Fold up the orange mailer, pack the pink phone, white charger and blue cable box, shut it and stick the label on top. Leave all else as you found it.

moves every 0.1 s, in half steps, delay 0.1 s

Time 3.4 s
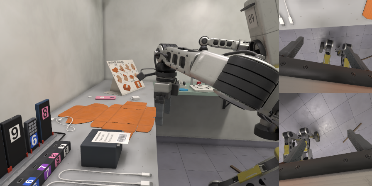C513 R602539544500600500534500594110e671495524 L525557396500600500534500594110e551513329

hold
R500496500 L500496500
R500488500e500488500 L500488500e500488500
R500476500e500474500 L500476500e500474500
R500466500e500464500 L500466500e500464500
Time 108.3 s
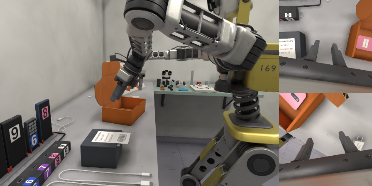C513 R497562540496599487437507577069e571504551 L478549424451587508530508595032e506477351

R497508604513528493500e485494494
R495510602513528493500
R495512598513526495500
R497540578510522497500
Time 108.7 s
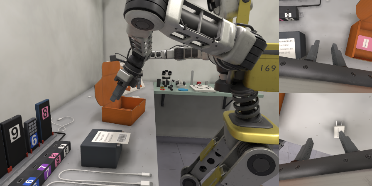C513 R496565562499600497455503589069e567504549 L478549424451587508530508595032e506477351

R498560554506514499500
R497544526504506498500
R497516508
hold
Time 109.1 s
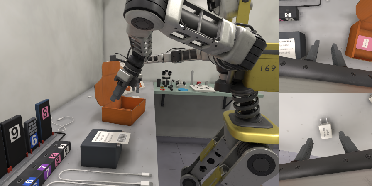C513 R496573570500600500461500592069e563507546 L478549424451587508530508595032e506477351

hold
hold
hold
R504546500500506500500
R508586503500510500497
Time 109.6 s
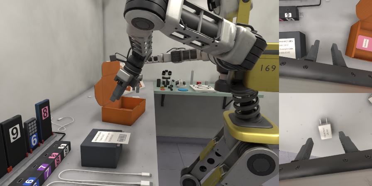C513 R496577570500600500462500593069e563509545 L478549424451587508530508595032e506477351

R506576503500508500500
R502540502500502500497
R500516500
R500504500500500500497
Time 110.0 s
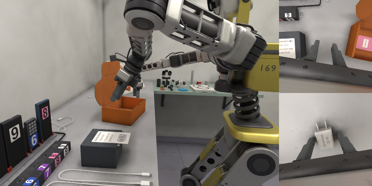C513 R497588570500600500465500594063e561515543 L478549424451587508530508595032e506477351

R500500500
R500500500500500500497
hold
R500500500500500500497
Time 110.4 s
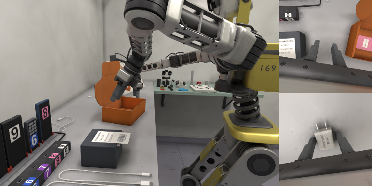C513 R497588570500600500465500594057e561515543 L478549424451587508530508595032e506477351

hold
R500500500500500500497
hold
R500500500500500500497
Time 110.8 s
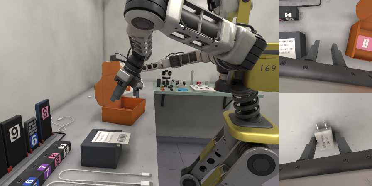C513 R497588570500600500465500594051e561515543 L478549424451587508530508595032e506477351

hold
R500500500500500500497
hold
R500500500500500500497
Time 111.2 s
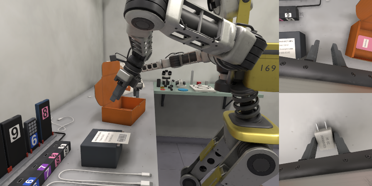C513 R497588570500600500465500594045e561515543 L478549424451587508530508595032e506477351

hold
R500500500500500500497
hold
R500500500500500500497
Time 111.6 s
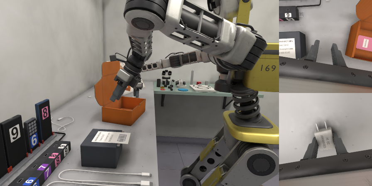C513 R497588570500600500465500594038e561515543 L478549424451587508530508595032e506477351

hold
R500498500500500500497
R500488500
R500472500
R500452500e511470513
R500438500
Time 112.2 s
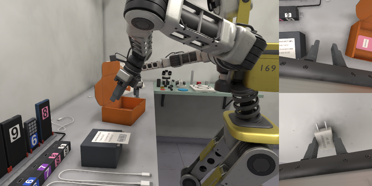C513 R497584570500600500465500594038e562511545 L478549424451587508530508595032e506477351

R500456500
hold
hold
hold
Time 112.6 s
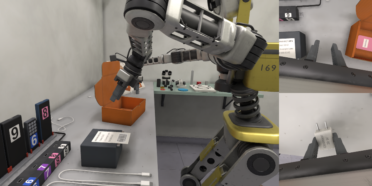C513 R497577570500600500465500594037e563509546 L478549424451587508530508595032e506477351

R501472474500492500500
R502446448500484500500
R502450426500478502500
R502470408500472500500
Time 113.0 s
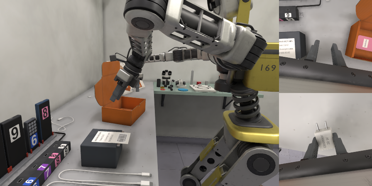C513 R497569560500600500456500590037e568505549 L478549424451587508530508595032e506477351

R503480402500468500500
R503482400500468500500e502486502
R505482400498468500500
R503480400498468500500
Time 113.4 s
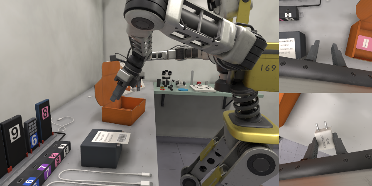C513 R498564538499600500435499576037e569503550 L478549424451587508530508595032e506477351

R501482401500468498500
R499484401500468498500
R491486402498468500500
R478492403498468500500e453494469
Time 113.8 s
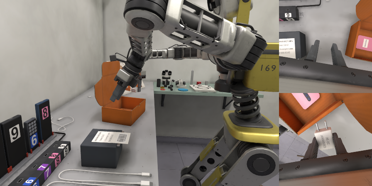C513 R497561516500600500418500558037e563502546 L478549424451587508530508595032e506477351

R464500406500468500500
R457512415500468500500
R466544440500474500500
R479572468500480500500
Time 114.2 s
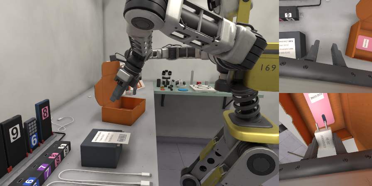C513 R489565498500600501407500538037e550504536 L478549424451587508530508595032e506477351

R491590487498488500500
R498594496e495538487
R500570500
R500538500500500502514
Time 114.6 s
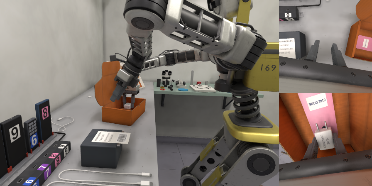C513 R488583496501600500405501533037e548512532 L478549424452587508530508595032e506477351

R500514502
R500504502
hold
hold
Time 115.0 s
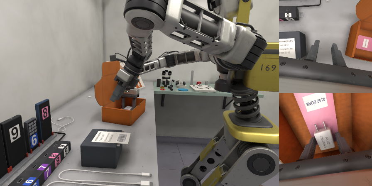C513 R488585497500600500405500533051e549513532 L478549424451587508530508595032e506477351

hold
R502464500 L492508459490516495540
R502428500 L487514418481532490540
R507414495 L485516400481536488540
R517422488 L485518402481536486513e545512422
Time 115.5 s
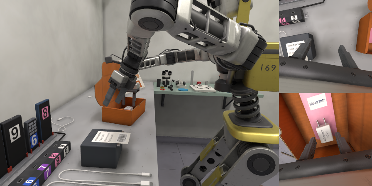C513 R489573496500600500405500532051e549508535 L476551409458591507548515586084e512479338

R536440480 L484518406481538486500e544524430
R556458468 L484516406481540488500e546536433
R567476461 L485518402483540486500e544532444
R566490463 L483518402483540486500
